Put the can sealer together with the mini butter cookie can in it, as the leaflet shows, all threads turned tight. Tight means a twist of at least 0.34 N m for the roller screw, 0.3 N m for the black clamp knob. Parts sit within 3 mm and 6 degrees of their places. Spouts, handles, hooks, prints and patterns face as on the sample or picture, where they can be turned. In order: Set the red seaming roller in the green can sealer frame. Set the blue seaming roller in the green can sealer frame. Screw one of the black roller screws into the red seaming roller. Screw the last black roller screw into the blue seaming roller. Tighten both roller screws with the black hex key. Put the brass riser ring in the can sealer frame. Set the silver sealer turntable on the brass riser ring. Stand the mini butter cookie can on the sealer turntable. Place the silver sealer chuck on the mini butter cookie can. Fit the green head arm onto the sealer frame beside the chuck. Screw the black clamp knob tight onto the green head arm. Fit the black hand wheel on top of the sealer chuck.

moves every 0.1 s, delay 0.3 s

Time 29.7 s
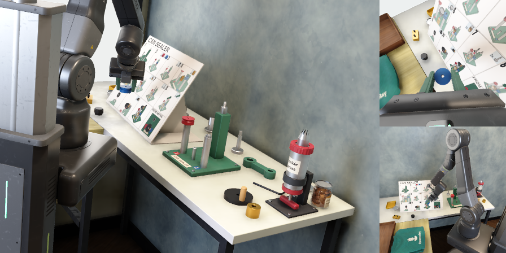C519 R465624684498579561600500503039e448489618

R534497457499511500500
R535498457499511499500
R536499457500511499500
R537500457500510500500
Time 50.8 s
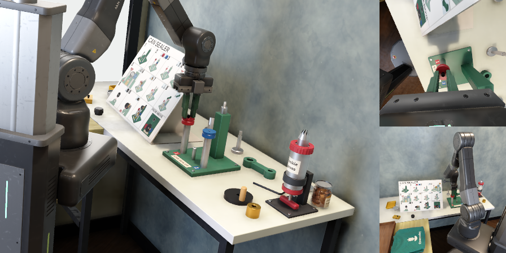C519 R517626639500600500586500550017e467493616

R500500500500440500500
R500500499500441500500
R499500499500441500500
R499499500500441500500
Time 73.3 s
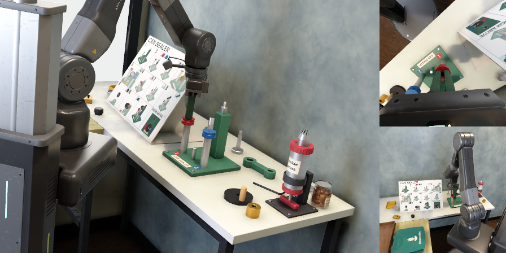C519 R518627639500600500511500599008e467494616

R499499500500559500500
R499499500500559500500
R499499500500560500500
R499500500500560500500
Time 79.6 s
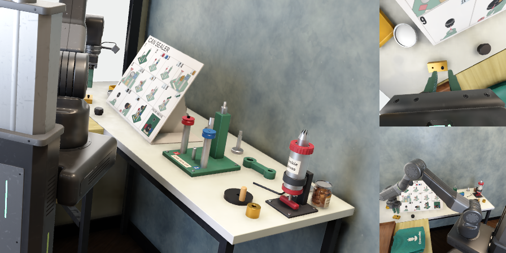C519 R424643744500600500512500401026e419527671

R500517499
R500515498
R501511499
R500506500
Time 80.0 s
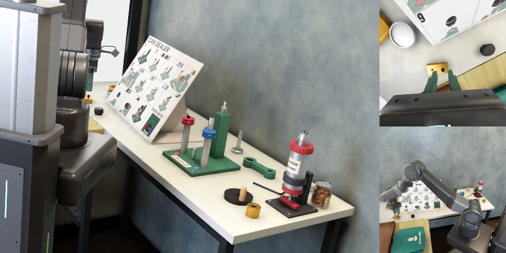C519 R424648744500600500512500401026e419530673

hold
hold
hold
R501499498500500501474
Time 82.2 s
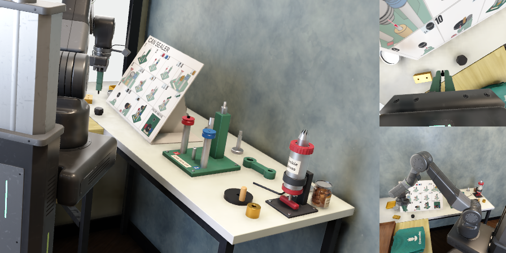C519 R437640727499600500503501400008e426516662

R532490456499507500500
R533490456499507500500
R533489456500507500500
R532489455500507500500
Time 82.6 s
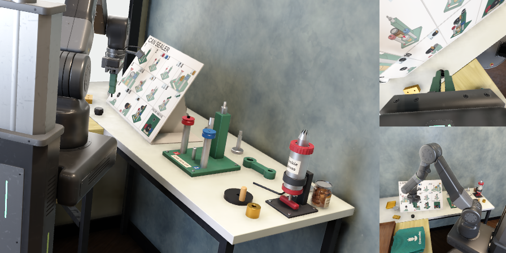C519 R452636708500600500493500400008e434506651

R532489455499506499500
R532489456499506499500
R532489456500507500500
R532490456500507500500
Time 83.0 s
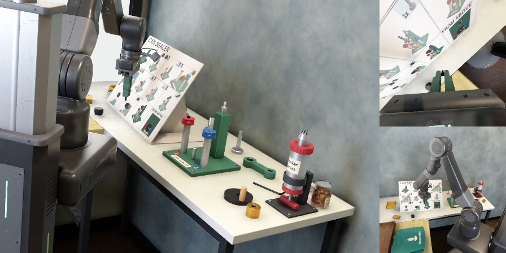C519 R466631688499600500482500402008e441498639

R532490456499507499500
R533490457499507499500
R534490457500506500500
R534491457499506500500
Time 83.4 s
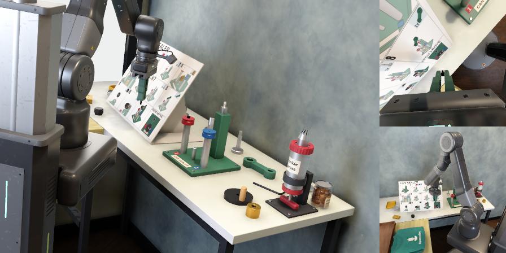C519 R480627669499600500472500404008e448493627

R535492458499507499500
R537493460499507499500
R539494461500507499500
R540495461500507500500
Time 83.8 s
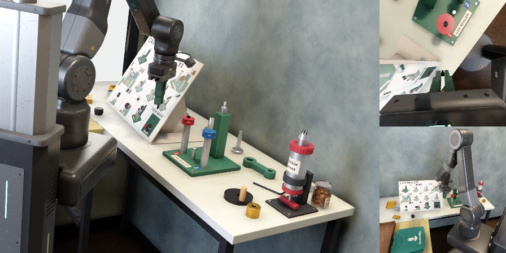C519 R495623651499600500463500407008e453489616

R541496462499507500500
R540497465499506499500
R538498469499506499500
R531499475499505499500
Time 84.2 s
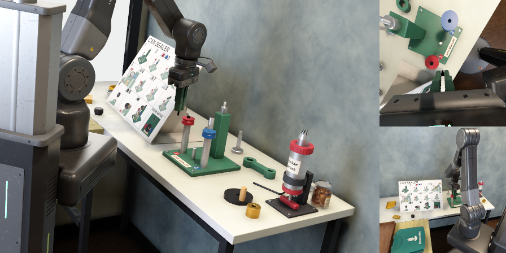C519 R512620633499600501453500412008e460489608

R521500484
R511499492500501500500
R504499497500501500500
hold
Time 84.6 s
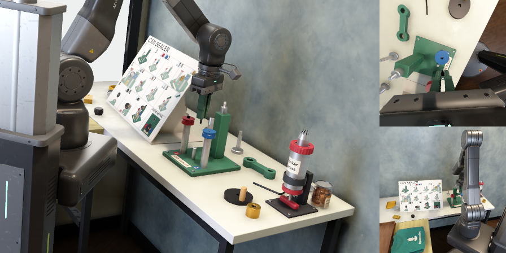C519 R528619620499600500445500416008e468491605

hold
hold
hold
R498500501
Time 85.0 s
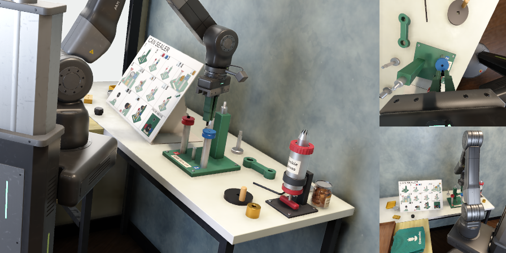C519 R531619617499600500444499417008e470492604

R497500502
hold
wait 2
R502500497
R505501495500500499500
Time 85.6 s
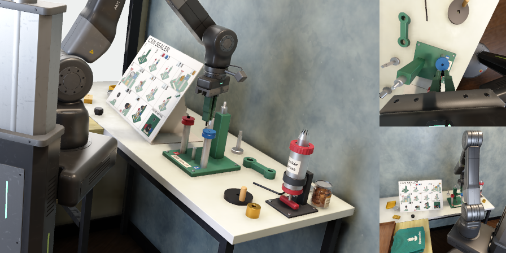C519 R530620618499600500444499417008e470492605

R506504495
R504505497
R502506498
R500506499
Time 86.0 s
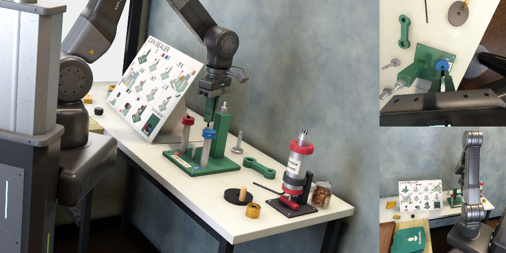C519 R532620616500600500444500417008e471492604

R499507500
R499506500
R499506500
R498505500
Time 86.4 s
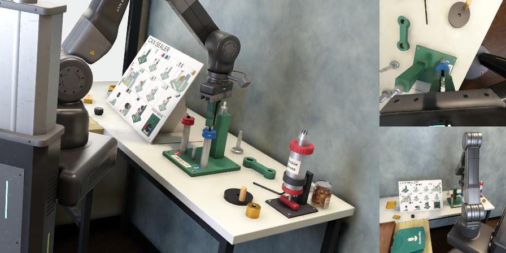C519 R533623616500600500444500417008e474493605

R498503500
R499501500
hold
hold
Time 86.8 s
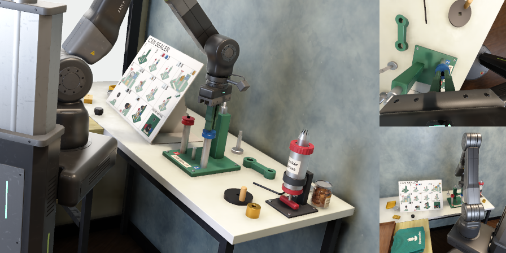C519 R533625616500600500444500417008e476494606

R499501500500523500500
R499501500500546500500
R499501500500555499500
R499501500500556499500
R499501500500556500500
R499501500501556500500
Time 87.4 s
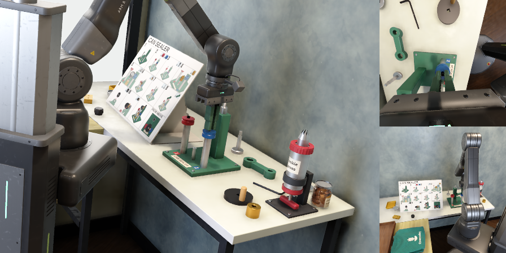C519 R533625616500600500420500440008e476494606

R499501500500556499500
R499501500500556500500
R499501500500556500500
R499501500500556499500
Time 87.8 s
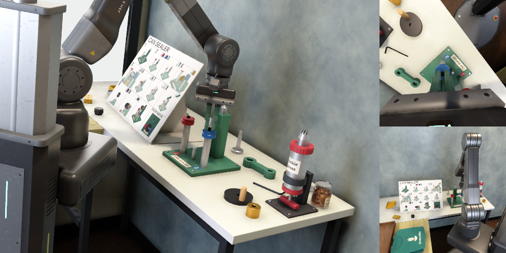C519 R533625616500600500402500519008e476494606

R499501500500556499500
R499501500501556500500
R499501500501556500500
R499501500500556499500
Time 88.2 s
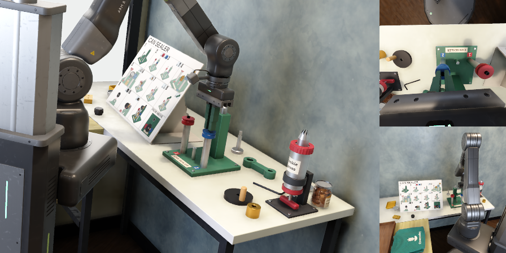C519 R533626616500600499448501585008e476494606

R499501500500556499500
R499500500500556500500
R499500500500556500500
R499500500500556499500
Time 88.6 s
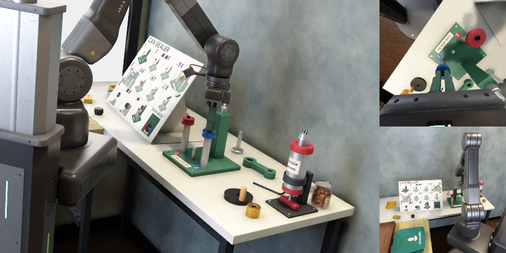C519 R533626616500600500528500596008e476494606

R499500499500556499500
R499500499501556499500
R499500499501555499500
R499500499500555500500
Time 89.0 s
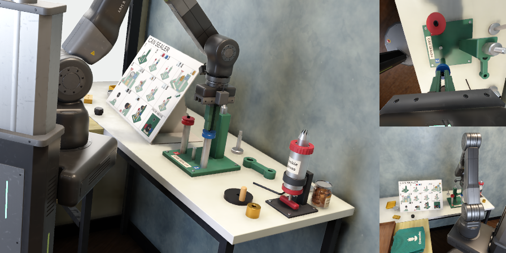C519 R533626616500600499591500543008e476494606

R499500499500556500500
R499500500500552500500
R499500500500532500500
R499500500500511500500
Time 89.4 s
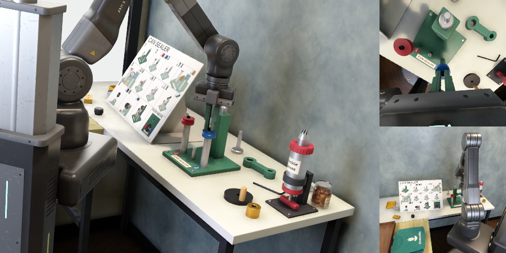C519 R533626616500600500592500461008e476494606

hold
hold
R499500499500500500510
R499500499500500500509
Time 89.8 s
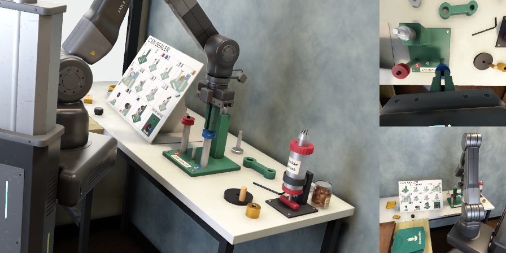C519 R533626616500600500562500422008e476494606

hold
hold
hold
hold
R499499500500487499500
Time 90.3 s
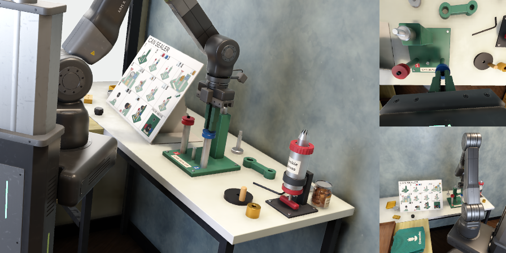C519 R533626616500600500562500422018e476494606

R499499501500463500500
R499500500500446500500
R499500500500441500500
R499499500500441500500
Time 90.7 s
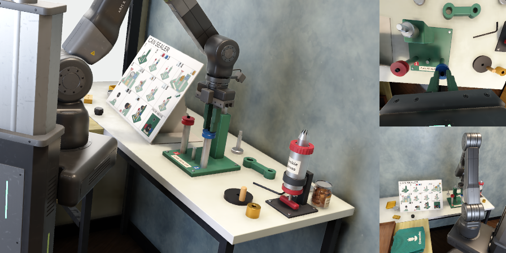C519 R533626616500600500574500432017e476494606

R499499500500441500500
R499500500500440500500
R499500500499440500500
R499499500499441500500
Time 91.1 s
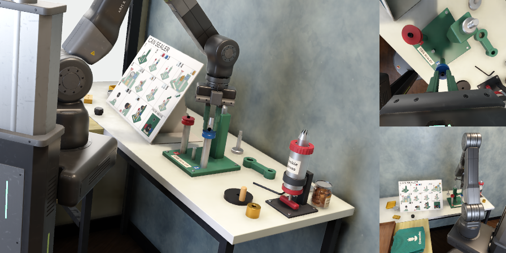C519 R533626616500600500599500514017e476494606

R499499500500441500500
R499499499500440500500
R499500499500440500500
R499500500500441501500
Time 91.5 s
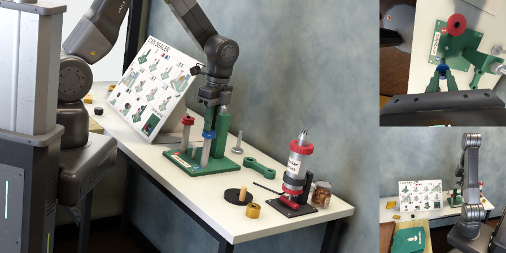C519 R533626616500600499551500586017e476495606

R499499500499441501500
R499499500499440500500
R498499500500440500500
R499499500500441500500
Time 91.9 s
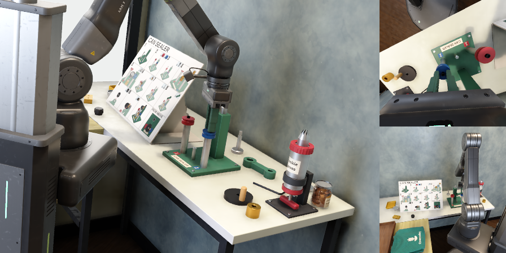C519 R533626616500600500465500594017e476495606

R499500500500441500500
R499500500500441500500
R499499500500440500500
R499499499500440500500
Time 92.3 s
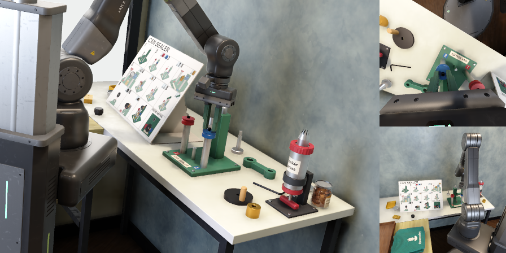C519 R533626616500600500405500531017e476494606

R499500499500441500500
R499500500500441500500
R499499500500440500500
R499499500500454500483
